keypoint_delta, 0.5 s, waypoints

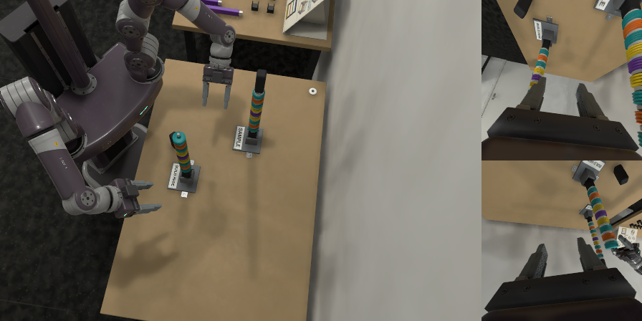R -207 1185 370, 65 71 28, -39 0 92, 60. L -34 1261 719, -10 70 -70, 99 2 -12, 60. Base. Camera 1568, 4 93 38, 100 -4 0

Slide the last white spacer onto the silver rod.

R500500500 L596590606578504554589504474 B500500500
